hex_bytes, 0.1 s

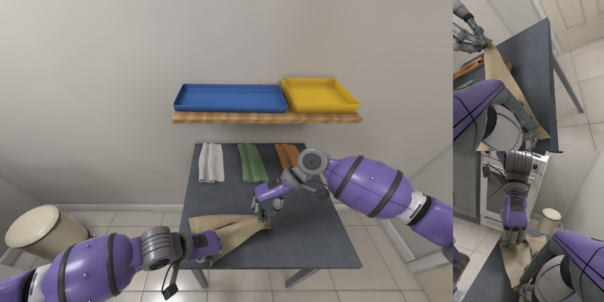R 118 513 233, 0 96 -29, -99 3 10, 0, tips 15 44 122, 21 56 125, 5 54 124, -13 51 122. L -52 615 154, 0 100 0, -90 0 -43, 0, tips 16 -44 122, 20 -57 125, 4 -54 124, -13 -52 122. Base. Head 0 45. Camera 632, 0 70 71, 100 0 0

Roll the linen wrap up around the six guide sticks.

800800800800800800FE88008008008008008008008008008008008007DD8237B17F5814848FFF800800800800800800800800800800800800800800800800800
